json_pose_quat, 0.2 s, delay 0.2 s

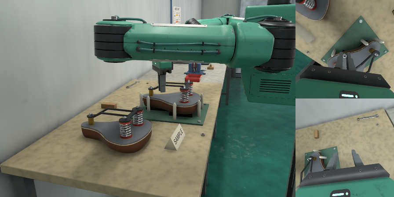R 513 -245 191, 61 1 -79, 2 -100 0, 46. L 452 20 130, -1 0 -100, 60 -80 0, 12. Base. Camera 118 969 414, 37 -88 -31, -93 -38 -3
{"right": {"position": [0.513, -0.245, 0.191], "rotation": [0.002, -0.946, -0.009, -0.325], "gripper": 0.046}, "left": {"position": [0.452, 0.020, 0.130], "rotation": [0.001, -0.948, -0.318, 0.004], "gripper": 0.012}, "base": [0.000, 0.000, 0.000]}

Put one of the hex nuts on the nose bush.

{"right": {"position": [0.514, -0.245, 0.191]}, "left": {"position": [0.496, -0.024, 0.151], "rotation": [0.000, -0.893, -0.450, 0.005], "gripper": 0.000}}
